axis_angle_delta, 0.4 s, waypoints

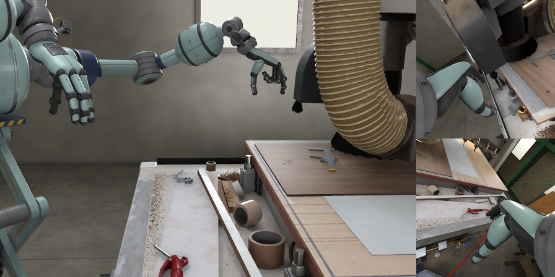R 450 51 271, 0 0 -100, 100 0 0, 96, tips 15 -12 123, 21 106 124, 4 106 125, -13 107 122. L 434 750 244, 10 -4 -99, -70 -71 -4, 47, tips 15 -5 124, 15 -89 125, 6 -44 74, -10 -40 66. Camera 1225 -433 439, -64 73 -24, 75 66 1

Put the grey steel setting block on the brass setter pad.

right position: 0.0 0.1 -9.8
left position: 0.0 0.1 -9.7; rotation: -0.63 -0.66 0.40 0.1; gripper: 4.7; thumb: 0.0 -0.1 0.0; index: 0.0 0.0 0.0; middle: 0.0 0.0 0.0; ring: 0.0 0.0 0.0
